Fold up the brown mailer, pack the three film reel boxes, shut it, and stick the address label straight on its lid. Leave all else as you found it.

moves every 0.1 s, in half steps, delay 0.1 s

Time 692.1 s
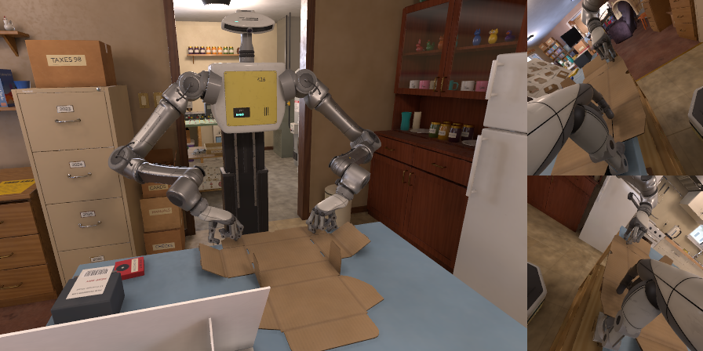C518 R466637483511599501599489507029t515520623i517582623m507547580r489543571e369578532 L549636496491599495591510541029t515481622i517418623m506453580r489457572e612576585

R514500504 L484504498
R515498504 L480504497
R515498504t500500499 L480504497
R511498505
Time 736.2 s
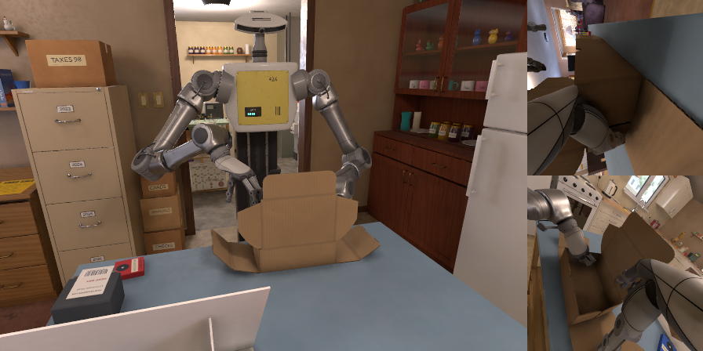C518 R484594469507600495582491444104t509490633i525611635m506612635r488613631e392580528 L549632459518563424598498521000t516463635i523449635m507447634r488447631e602594579

R495502495500494498500t501507501i500498500m500494500r500494500 Lt502484495
R482504489499484494500t502510501i500495500m500489500r500489500 Lt502484495
R473504483498478489500t502511500i500492499m500487500r500489500 Lt502484495
R469504482496476487500t502510500i500495499m500489501r500490500 Lt502484495
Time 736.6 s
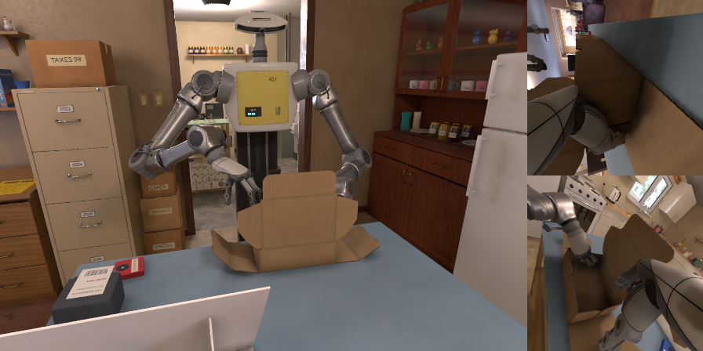C518 R480594467513599495588486454083t511501634i525602637m506600635r488602631e386577529 L549632459518563424598498521000t516463635i523449635m507447634r488447631e602594579

R469506482498476487500t502510500i500497498m500489500r500490500 Lt502484495
R471506483498476487500t502510500i500496499m500489500r500490500 Lt502484495
R471504481498476487500t502511500i500493500m500489500r500490500 Lt502484495
R471504481498476487500t502509500i500490500m500495500r500495500 Lt502484495
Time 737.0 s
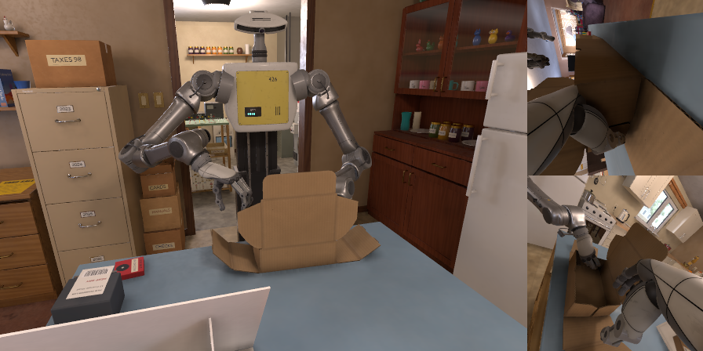C518 R475596464521598496593478469064t512512634i524597635m506588635r488590631e379570530 L549632459518563424598498521000t516463635i523449635m507447634r488447631e602594579

R471504481498476487500t501503500i500489500m500495500r500495500 Lt502484495
R471506481498476489500t500502500i500490500r500496500 Lt502484495
R471504481498476489500i500501500m500499500 Lt502484495
R471504481498474489500t500507500i500499500m500498500 Lt502484495
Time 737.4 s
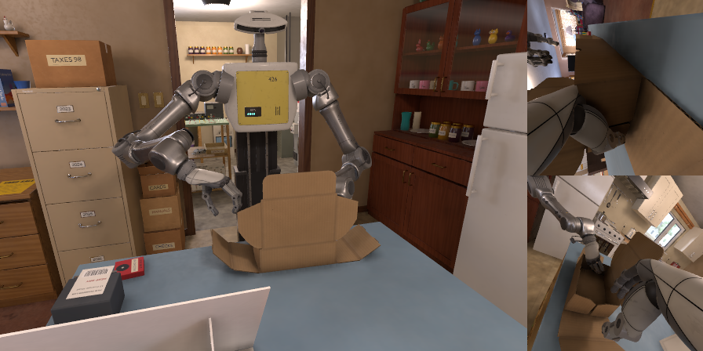C518 R468597459531595499594469488052t513517634i525587636m506583635r488584632e375565528 L549632459518563424598498521000t516463635i523449635m507447634r488447631e602594579

R471506481498474487500t500501500i500497500m500499500 Lt502484495
R471508479498476487500t500502500i500496500 Lt502484495
R465514478498478487500t500498500i500497500m500501500 Lt502484495
R460522474498478489500 Lt502484495
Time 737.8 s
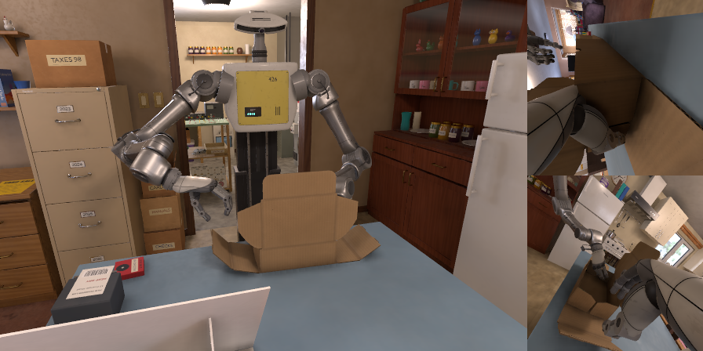C518 R460599455540591504591459506048t513519634i524583636m506583635r488584632e377565525 L549632459518563424598498521000t516463635i523449635m507447634r488447631e602594579

R456532474498482489500 Lt502484495
R458544476500490490500 Lt502484495
R458550476501496492500 Lt502484495
R458552476501498494500 Lt502484495
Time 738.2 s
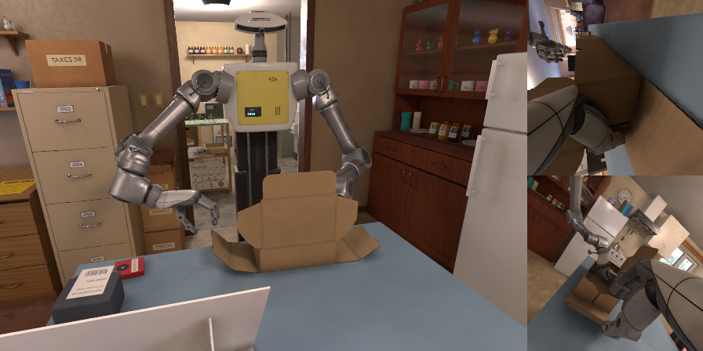C518 R452607450547588506587453512048t513518634i524583636m506583635r488584632e382567522 L549632459518563424598498521000t516463635i523449635m507448634r488447631e602594579

R463554479501500496500 Lt502484495
R471560483500500498500 Lt502484495
R480564488500500500500 Lt502484495
R495568495 Lt502484495
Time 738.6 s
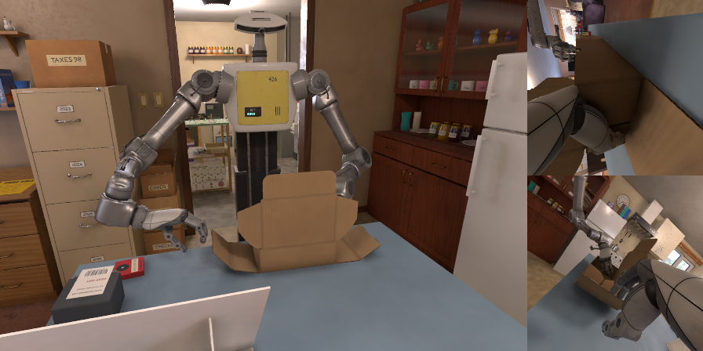C518 R445619446550586507586450512048t513518634i524583636m506583635r488584632e388569519 L549632459518563424598498521000t516463635i523449635m507448634r488447631e602594579

R514552501500500500500 Lt502484495
R537516507500500498500 Lt502484495
R549482509501500496500 Lt502484495
R549460511501500494500 Lt502484495
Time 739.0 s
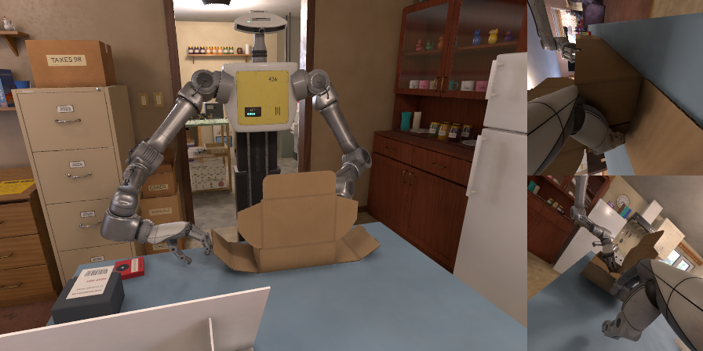C518 R453623447552585507584447512048t513518634i524583636m506583635r488584632e392573519 L549632459518563424598498521000t516463635i523449635m507448634r488447631e602594579

R549450509501500494500e493500507 Lt502484495
R551448509501500494500e493498505 Lt502484495
R553454510501500494500e499502504 Lt502484495
R559460511501500494500e506506503 Lt502484495
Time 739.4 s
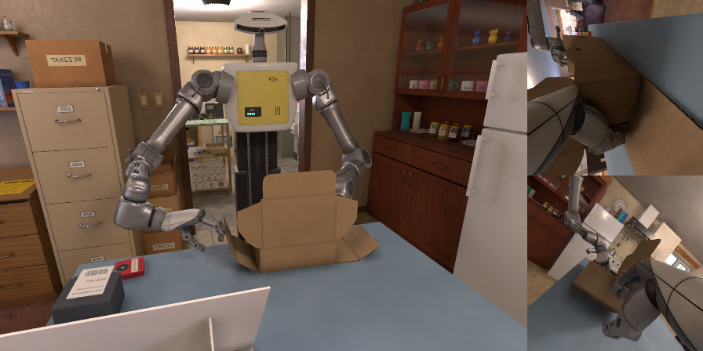C518 R462614449555583508582445512048t513518634i524583636m506583635r488584632e390573520 L549633459518563424598498521000t516463635i523449635m507448634r488447631e602594579

R563466511e510508502 Lt502484495
R567472512e513508498 Lt502484495
R569480512e517510497 Lt502484495
R571490515e521512496 Lt502484495
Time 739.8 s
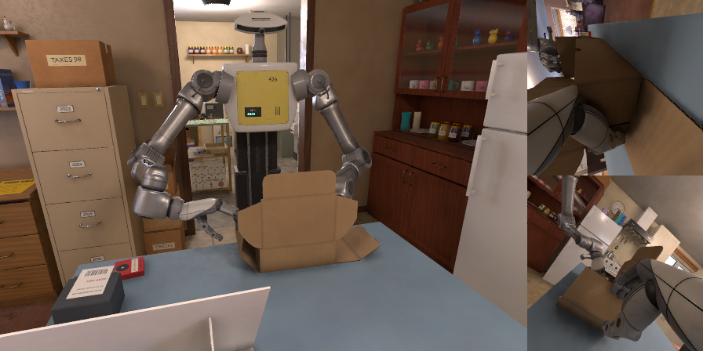C518 R475608452556582508582443511048t513518634i524582635m506583635r488584632e393574520 L549633459518563424598498521000t516463635i523449635m507448634r488447631e602594579

R572498515500500502500e525510494 Lt502484495
R573506513498500510500i501502500 Lt502484495
R569520512496502520500 Lt502484495
R561536513495502526500i501503500 Lt502484495
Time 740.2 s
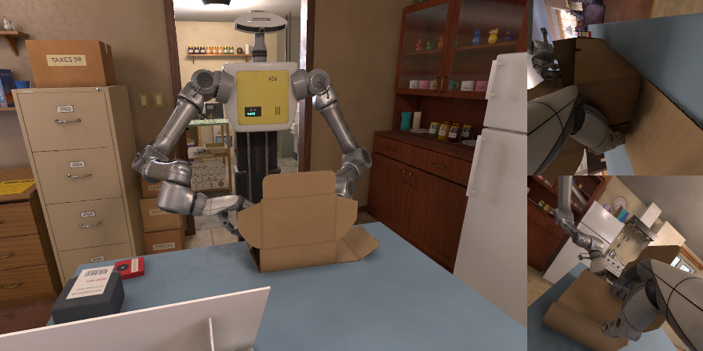C518 R490610454550586508586450512048t513518634i525582635m506583635r488584632e398576517 L549633459518563424598498521000t516463635i523449635m507448634r488447631e602594579

R543550508495500528500i500502500 Lt502484495
R526562505495500526500 Lt502484495
R510554502497500518500i500499500 Lt502484495
R504528501t500504500i500498500r500497500 Lt502484495
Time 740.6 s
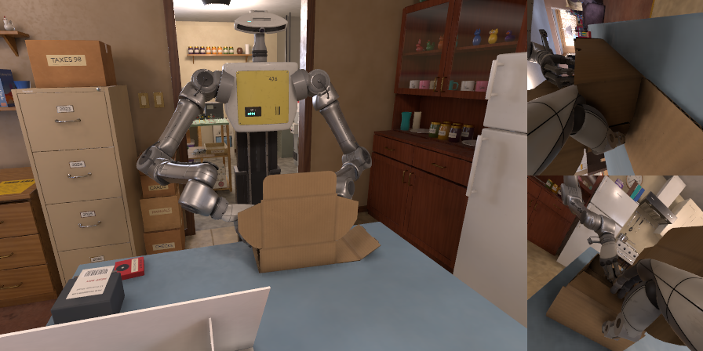C518 R495621455534594505593465513050t513518634i525584635m506584635r488584632e403576515 L549633459518563424598498521000t516463635i523449635m507447634r488447631e602594579

Rt500508499i499496500m500498500r500495500 Lt502484495
Rt500507499 Lt502484495
R500502500t500507499i500496500m500497500r500496500 Lt502484495
Rt500505500i500497500 Lt502484495
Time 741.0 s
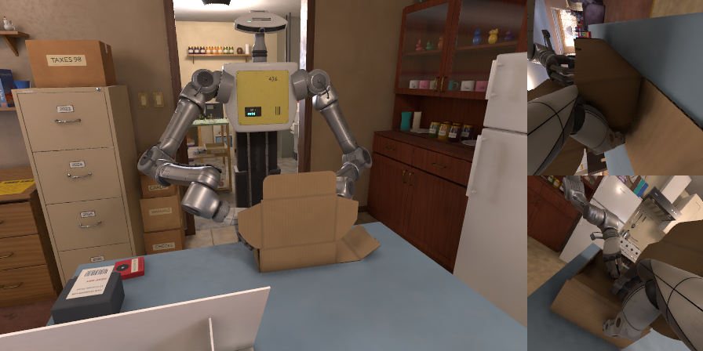C518 R495622455534594505593466513046t514520634i525582636m506583635r488579632e403577515 L549633459518563424598498521000t516463635i523449635m507448634r488447631e602593579

Rt500503500i500498500m500498500 Lt502484495
Rt500503500 Lt502484495
Rt500505499i500498499m500498499 Lt502484495
R506504491495496503500t500506499i500497499 Lt502484495
R511508484493492507500t500508499i500496499m500496499 Lt502484495
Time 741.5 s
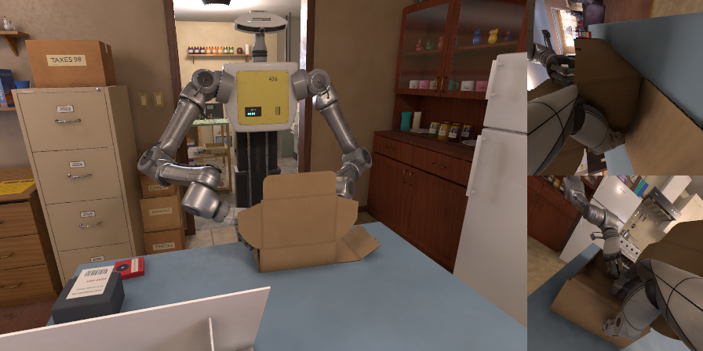C518 R495622455534594505593466513045t514521634i525581635m506583635r488579632e403576514 L549632459518563424598498521000t516463635i523449635m507447634r488447631e602593579

R509510485490496508500t500507499m500497500r500498499 Lt502484495
R505510495488500508500t500506499m500499500 Lt502484495
R500512500488502508500t499505499r500499500 Lt502484495
R500512502488502508500t499505500i499497500m500499500 Lt502484495
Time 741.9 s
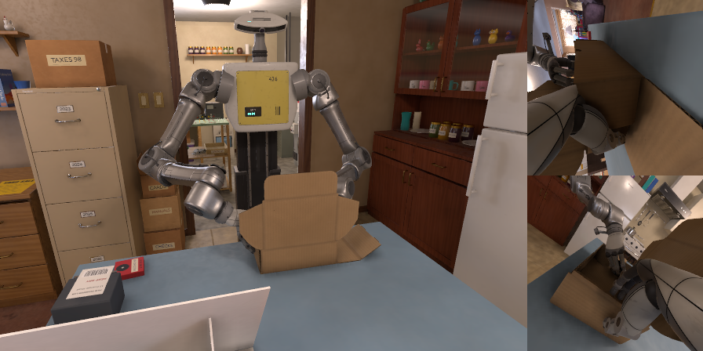C518 R496624453528596498594473518039t514524633i525579635m507580635r488577631e404576513 L549633459518563424598498521000t516463635i523449635m507448634r488447631e602594579

R498512502488502508500t499504500i499496500 Lt502484495
R498512502488502508500t498503500m500498500r500499500 Lt502484495
R496512499492502509500t498502500 Lt502484495
R496512499496502509500t500504499i500497500m500498500 Lt502484495
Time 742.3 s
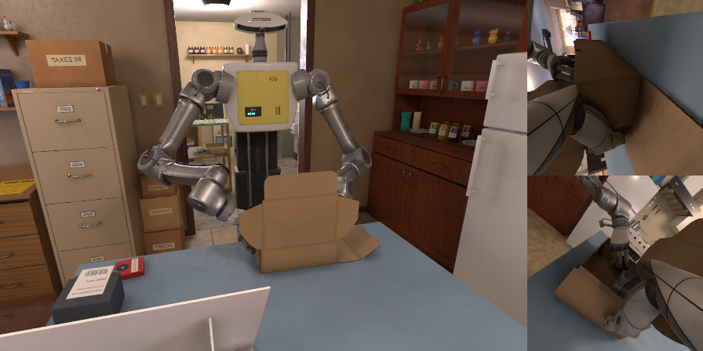C518 R495626453523597491596479519034t515528633i524577635m507579635r489576631e403576515 L549633459518563424598498521000t516463635i523449635m507448634r488447631e602594579

R496510499498500510500t500503499i500497500m500498500r500499500 Lt502484495
R496510499498500510500t500503500i500496500m500498500 Lt502484495
R496508497498500510500t499502500 Lt502484495
R498506500498500510500t500503500i500496500m500498500r500499500 Lt502484495
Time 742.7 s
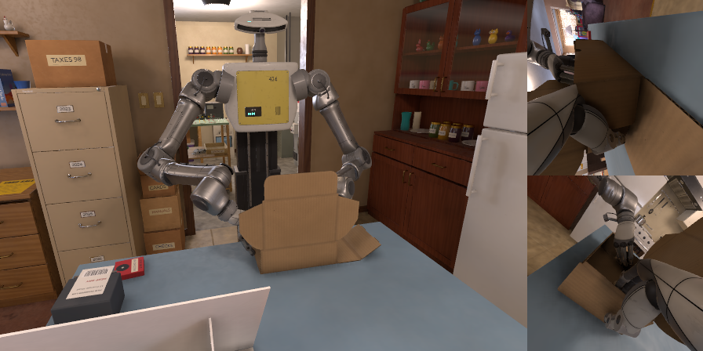C518 R494627453516598489597486519029t515531633i525576635m506577635r489575631e403576514 L549633459518563424598498521000t516463635i523449635m507448634r488447631e602594579

R498508500498500512500t500504499i500494499m500497500 Lt502484495
R498508500498500510500t500505499m500497500r500499500 Lt502484495
Rt500505499i499493499m500497500r500499500 Lt502484495
Rt500505499r500498500 Lt502484495
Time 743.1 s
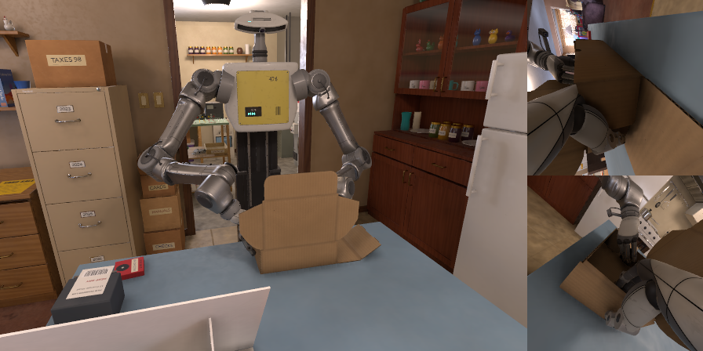C518 R494628453511599488598492519024t516535632i525575635m507575635r489574631e404575513 L549633459518563424598498521000t516463635i523449635m507448634r488447631e602594579

R500500500500500500500t500506499i499493499m500497500 L500500500500500500500t502484495
Rt500507498i500492498m500497499r500498500 Lt502484495
Rt500510497i500490498m500495499r500498499 Lt502485496
Rt500512496r500498499 Lt502485496
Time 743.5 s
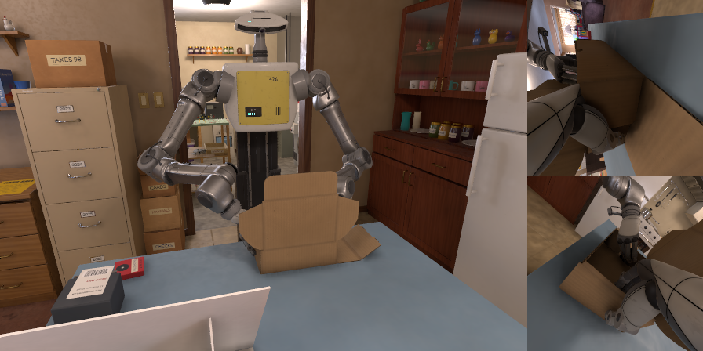C518 R494628452511599488598491519022t516535633i525573635m507573635r489572631e404575513 L549632459518563425598498521000t516463635i524449635m507447634r488447631e602594579

Rt500513496i499490498m500495499 Lt502485495
Rt501514496i499490498 Lt502485495
Rt501515495i499489497 L502504502t502481493i499508496m499504498r501502499
R495504503500500502500t501517495i499488497m500494499 L503512507496500499500t503470487i497514493m499507496r501503498
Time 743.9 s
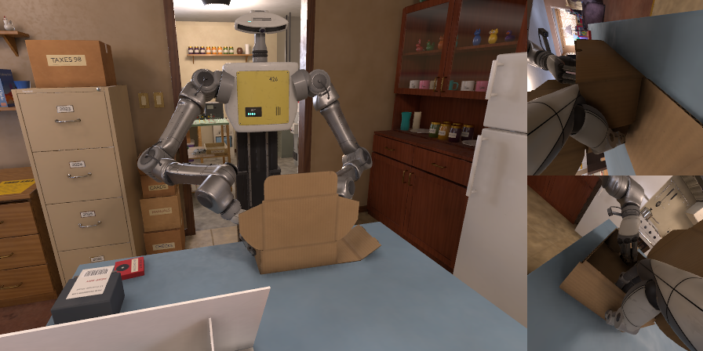C518 R494628452511599488598491519020t516536633i525572635m507572635r489571630e404575513 L549632459518563424598498521000t516462635i524448635m507447634r488447631e602594579

R495508505497500504500t501518494r500499500 L504518511t504464483i496517491m499509495r500504498
R495508505497500508500t501518494i498487496m499493498 L504520511496502499500t505463483m499508496
R497510504499500508500t501518493i498486496m499492497r500498500 Lt505463483i495515492r500503499
R500508502499500506500t501518493i498485495r500497500 Lt505464483
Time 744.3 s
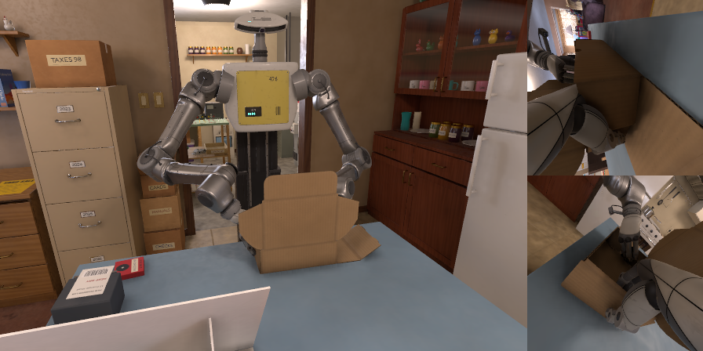C518 R493628453508599487598495519016t517539632i525571635m506571635r489571631e404575513 L549632459518562424598498521000t517462634i524449635m505448634r488447631e602593579

Rt501518493i498485495m500492497 Lt504464483
Rt501519493i498484496r500497499 Lt504464483
Rt501520492i499484495m500492497r500496499 Lt504464483r500504498
Rt501521491i499483495 Lt504464483
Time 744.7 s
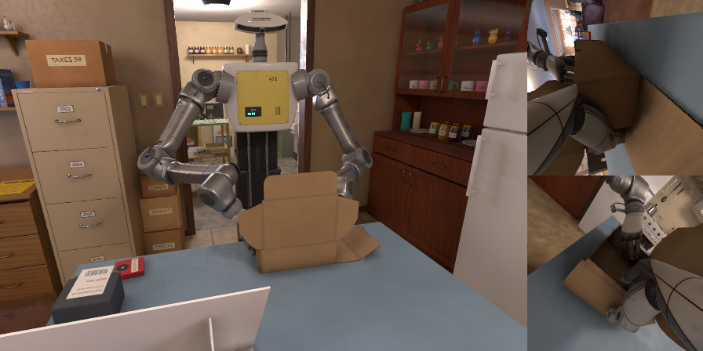C518 R493628453506599486598496519014t517540632i524570635m507570635r489569631e404575512 L549632459518562424598497521000t517462634i524449635m505448634r489447631e602593579

Rt501523490i498483494m500491497 Lt504464483
Rt501524490i497482494 Lt504464483
R500506502t501523490 Lt504464483
R500506502488500498500t500520492i498485495m499492497 Lt504464483
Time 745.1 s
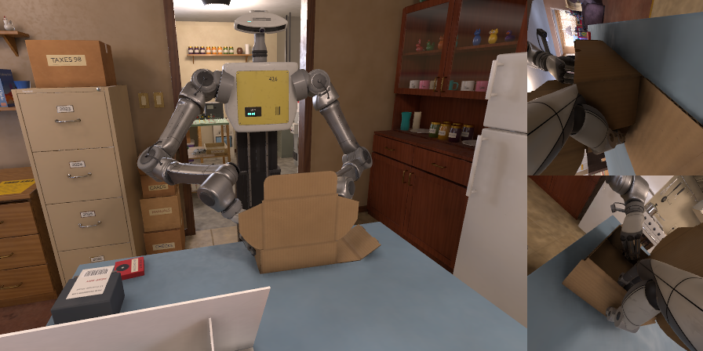C518 R493629453506599486598496519013t517540632i524569635m507569635r489568631e404575512 L549632459518562424598497521000t517462634i524449635m505448634r489448631e602593579

R499506504474500495500t500517494i499486496m499493498 Lt504464483
R497506504465502494500t499515495i499487496m499494498 Lt504464483
R497506504463502493500t499514495i499488496 Lt504464483
R498506502460500495500t499513496r500498500 Lt504464483
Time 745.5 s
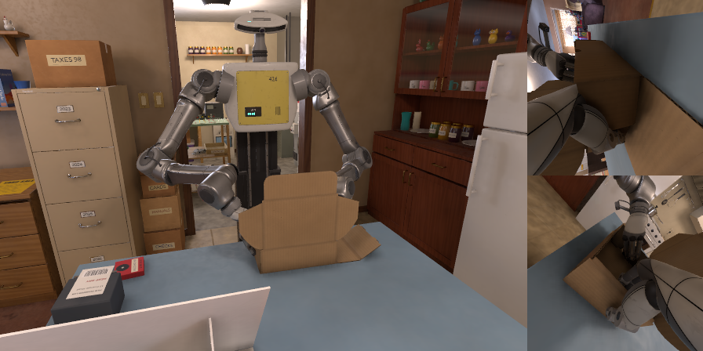C518 R493628453510594469598496519013t517540632i525569635m506569635r489568631e399579521 L549632460518562424598497521000t517462634i524449635m505448634r489448631e602593579

R498506500460500495500t499513496i498489497m500495498 Lt504464483
R498506500461500493500t498512496 L505518507496500501500t504464483
R498506500461500493500t498512496 Lt504464483
R498504500461500493500t498512496 Lt504464483
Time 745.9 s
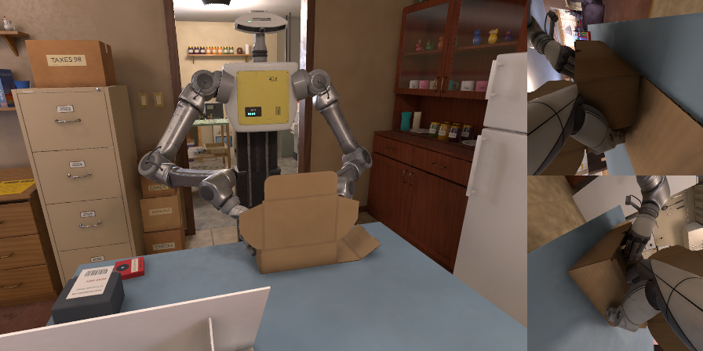C518 R493628453515580442598497520013t517540632i525569635m506569635r489567631e397586532 L549632460518562424598498521000t517462634i524449635m505448634r489448631e602594579

R496504499460500495500t498511496 Lt504464483
R497508495470502497500t498511496r500498500 Lt504464483
R499512494484502499500t498511496 Lt504464483
R497516491492502501500t497511496 Lt504464483
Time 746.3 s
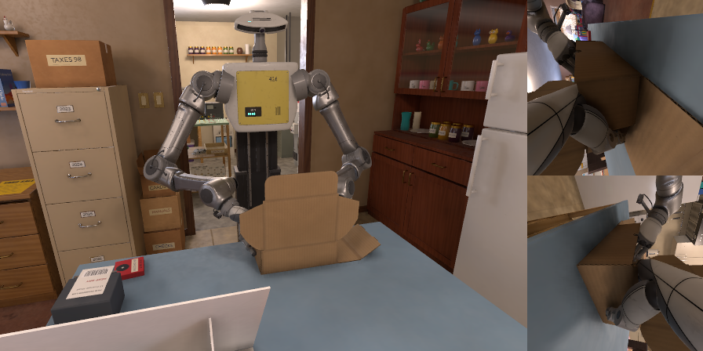C518 R493629452517567428598497521012t517540632i525569635m506568635r489566631e398591541 L549632460518562424598498522000t517462634i524449635m505448634r489448631e602594579

R497522491t497511496i499489497r500498499 Lt504464483
R498526489496502501500t497510496m500497499 Lt504464483
R498528489495502503500t500511496i499491497 Lt504464483
R496530489t500512496i499491498m500497500 Lt504464483
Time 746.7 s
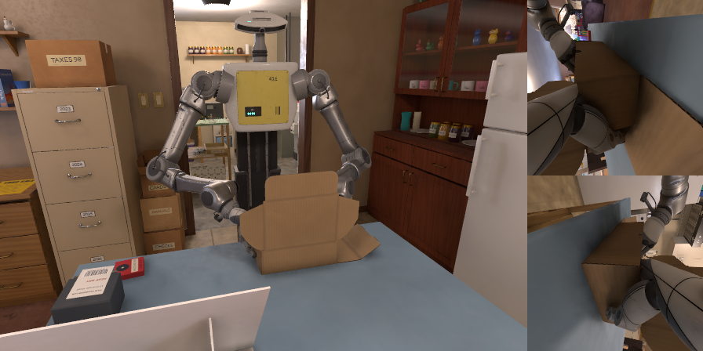C518 R493630452517565426598498520009t517540632i524566634m506566634r489565630e399592542 L549632460519562424598498522000t517462634i524449635m505448634r489448631e602594579

R496532489t500512496 Lt504464483
R496534487t500512496 Lt504464483
R496536487t501513496i500494498m500498499 Lt504464483
Rt501513496i500495498m500498499 Lt504464483
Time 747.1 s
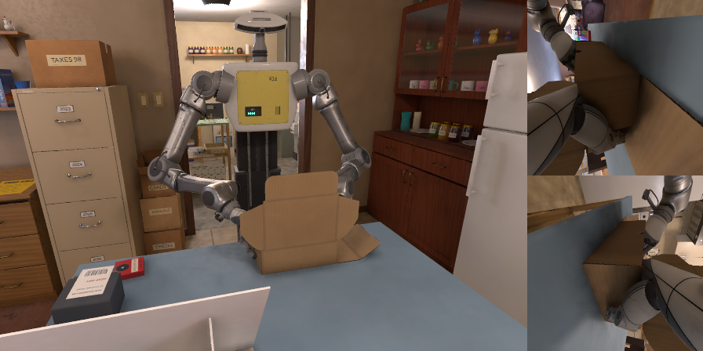C518 R493631452515567427598499519006t517541632i524562634m506564634r489564630e400592541 L549632460519562424598498522000t517462634i524449635m505448634r489448631e601594579

R496534487t501513495 Lt504464483
Rt501514496 Lt504464483
Rt501514496i499494499 Lt504464483
Rt501513496 Lt504464483
Rt501513495 Lt504464483
Rt501514495 Lt504464483
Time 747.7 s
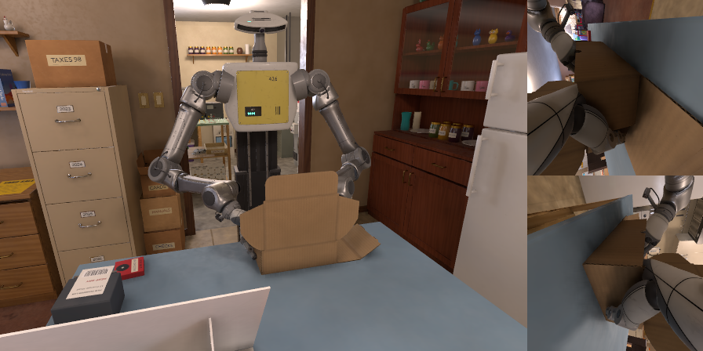C518 R493631452514567427598499518005t517541633i524562634m506563633r489564630e400592541 L549632460519562424598498522000t517462634i524449635m505448634r489448631e601594579

Rt501514495 Lt504464483
Rt501512496i500495498 Lt504464483
Rt500505498i500498499m500499500 Lt504464483
Rt500499500i500501500m500501500 Lt504464483
Rr500501500 Lt504464483
Ri500501500r500502500 Lt504464483
R494530487t500500499i500501500m500502500 Lt504464483
Rt500499500i500502500m500503500r500503500 Lt504464483
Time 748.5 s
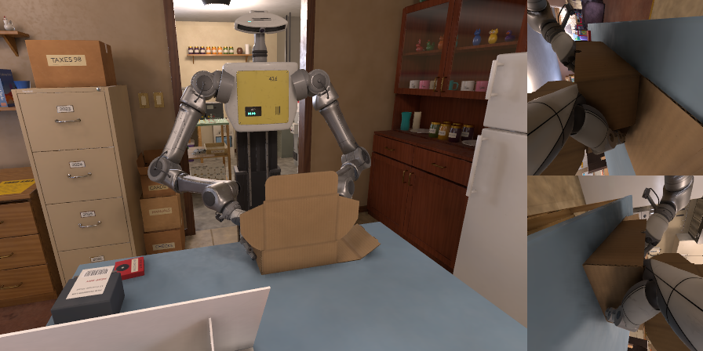C518 R493631452514568428598499519009t517539633i524563634m506564633r489566630e400592541 L549632460519562424598498522000t517462634i524449635m505448634r489448631e601594579

Rm500501500r500501500 Lt504464483
Lt504464483
Lt504464483
Lt504464483
Lt504464483
Lt504464483
Lt504464483
Lt504464483
R494528487 Lt504464483
R496506491492494499500 Lt504464483
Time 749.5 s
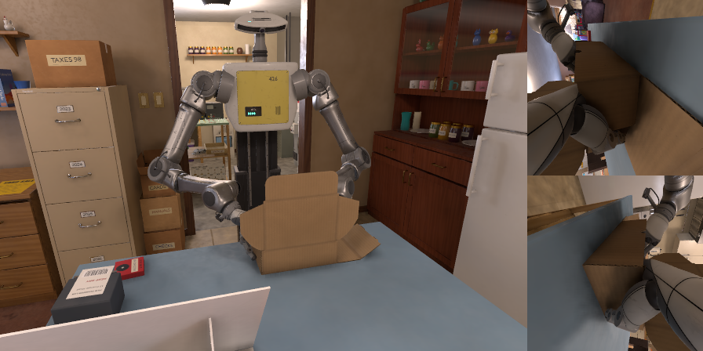C518 R493631452514568428598499519012t517537633i524565634m506566633r488567630e400592540 L549632460519562424598498522000t517462634i524449635m505448634r489448631e601594579

R497480495498490498500e477480482 Lt504464483
R499452496504490499500t500499500i500501500m500501500r500501500 Lt504464483
R502432502510494500500 Lt504464483
R501448504 Lt505464483
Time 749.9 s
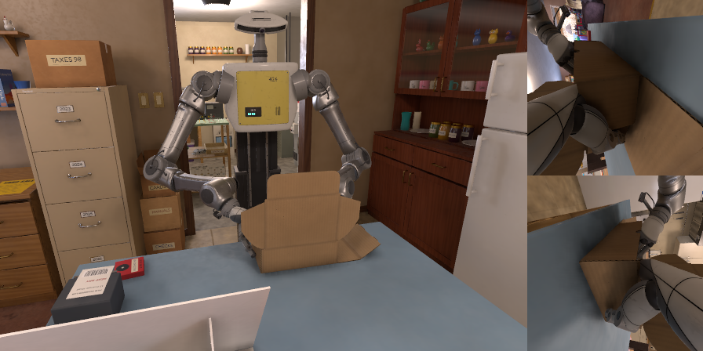C518 R493625451516571432597499523013t516537633i524567635m506567634r488567630e396586534 L549633460518563425598498522000t516462634i524449634m505448634r489448630e602594579

R502476502502498500500t500499500 Lt505464483
Lt505464483r500503499
R500500500500500500500 Lt505464483
Lt505464483
